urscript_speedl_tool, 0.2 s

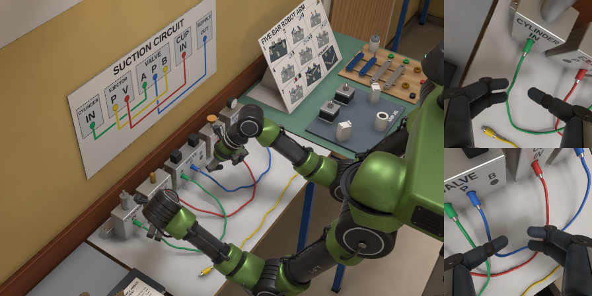R 13 1292 1254, -2 93 36, 85 -17 51, 27, tips 0 -23 129, 12 22 131, -12 21 131. L -178 1293 1014, -22 96 19, 27 -12 95, 28, tips 0 23 130, 12 -22 131, -12 -22 130. Base. Camera 1384, 0 70 72, 100 0 0

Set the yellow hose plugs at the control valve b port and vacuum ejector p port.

speedl(in_tool([-0.048, 0.221, 0.021, -0.16, 0.20, 0.56]), a=5) # right
rq_move(200) # right
set_thumb([0.000, 0.000, 0.000]) # right
set_index([0.000, 0.000, 0.000]) # right
set_middle([0.000, 0.000, 0.000]) # right
speedl(in_tool([-0.128, -0.040, -0.052, 0.27, 0.33, -0.36]), a=5) # left
rq_move(199) # left
set_thumb([0.000, 0.000, 0.000]) # left
set_index([0.000, 0.000, 0.000]) # left
set_middle([0.000, 0.000, 0.000]) # left
set_base([0.000, 0.000, 0.00])
